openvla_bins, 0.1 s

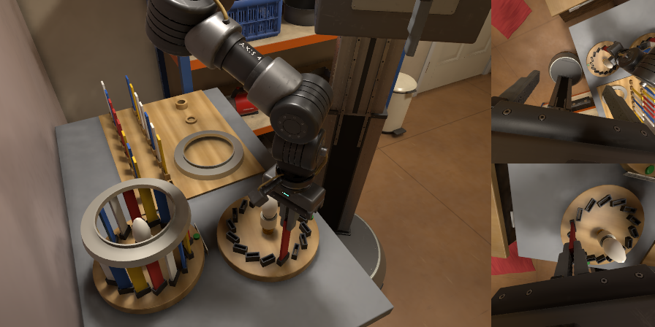R 87 121 729, 0 73 68, -76 -44 47, 5. L 288 -157 483, 0 73 68, -99 -10 10, 110. Base. Camera 759, 0 -73 -68

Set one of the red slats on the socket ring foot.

128 130 129 128 128 128 1 128 128 128 128 128 128 255 128 128 128
